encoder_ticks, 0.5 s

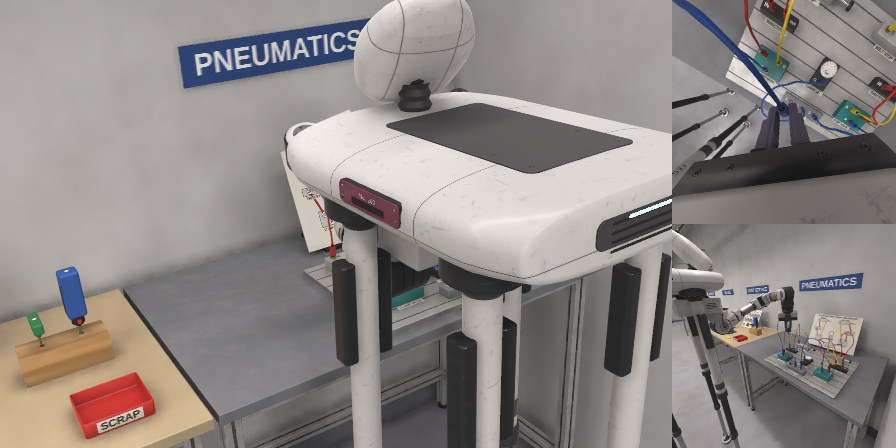R joints -2 111 77 108 72 106 29, 523 -337 273, 17 15 -97, 68 -73 1, 14. Torso joints 679. Base. Camera -717 676 892, 79 -47 -39, -53 -85 -6
2024,3311,2928,3279,2873,3255,2372,14,679,0,0,2048

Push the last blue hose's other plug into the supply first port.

2195,3312,3170,3406,3131,3239,2412,0,679,0,0,2048
